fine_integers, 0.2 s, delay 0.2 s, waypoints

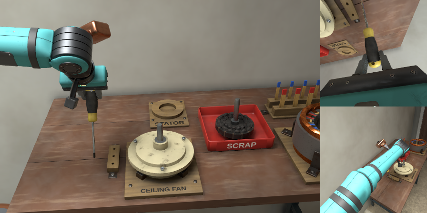R 416 295 187, -19 54 -82, -94 -33 0, 32. Camera 841 -394 639, -26 80 -53, 95 30 -3
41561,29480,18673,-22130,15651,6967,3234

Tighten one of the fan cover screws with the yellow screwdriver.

43366,27618,19711,-17260,12273,12408,2269
